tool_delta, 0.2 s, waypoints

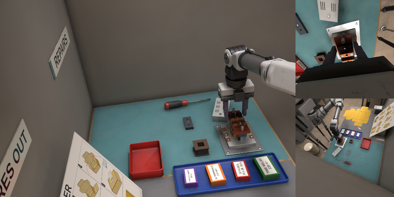R 225 694 944, 0 100 0, 100 0 6, 54. Base. Camera 785, -7 53 84, 99 13 0

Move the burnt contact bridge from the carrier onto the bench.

R500500494501500502487 B500500500
